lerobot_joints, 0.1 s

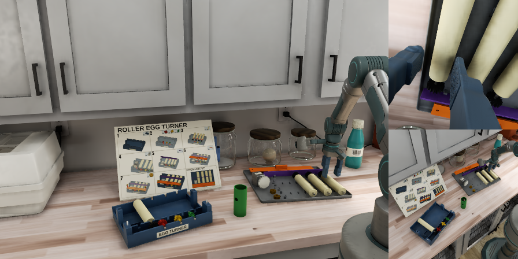R joints 38 50 88 3 34 -14, 547 -401 53, 13 -6 -99, 45 89 0, 43. Torso joints 416. Base. Camera -284 816 648, 83 -50 -26, -52 -85 -2
{"j1.pos": 38.5, "j2.pos": 50.1, "j3.pos": 88.2, "j4.pos": 3.1, "j5.pos": 33.7, "j6.pos": -14.1, "grip.pos": 48, "t1.pos": 415.8, "forward.pos": 0.0, "left.pos": 0.0, "turn_left.pos": 0.0}

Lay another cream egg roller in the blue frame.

{"j1.pos": 38.4, "j2.pos": 50.7, "j3.pos": 88.0, "j4.pos": 3.1, "j5.pos": 33.2, "j6.pos": -14.1, "grip.pos": 48, "t1.pos": 415.8, "forward.pos": 0.1, "left.pos": -0.1, "turn_left.pos": 0.0}
